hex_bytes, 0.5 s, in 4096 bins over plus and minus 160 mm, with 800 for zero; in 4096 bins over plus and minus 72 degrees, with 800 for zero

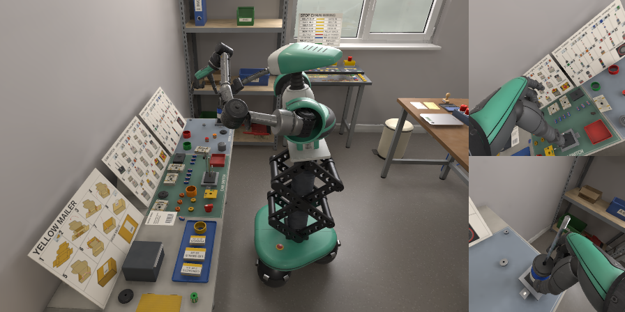R -100 811 1852, -37 92 -12, -31 0 95, 43, tips 15 7 124, 15 86 126, 6 44 74, -10 40 66, -21 39 60. L -152 522 1366, 0 100 0, 100 0 -6, 72, tips 15 12 123, 15 -105 124, 6 -44 75, -10 -40 66, -21 -39 59. Base. Camera 942, -1 55 84, 100 1 0

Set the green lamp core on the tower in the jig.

7545AD4478388037788F580080080080080080080080080080080080080080080027F871A5780C8576F25538007B58147FC84B80E800800800800800800800800800800800800
